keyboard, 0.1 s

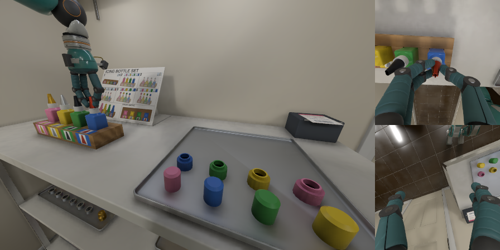R 429 -162 -66, 1 100 0, -78 0 63, 126, tips 0 -75 146, 12 74 147, -12 74 147. L -309 69 409, 0 100 0, 93 0 -35, 8, tips 0 12 145, 12 -13 146, -12 -12 147. Base. Head 39 20. Camera 206, 0 34 94, 100 0 0

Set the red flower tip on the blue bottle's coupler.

L> x2 thumb 0 3 1 index 0 -3 0 middle 0 -3 1
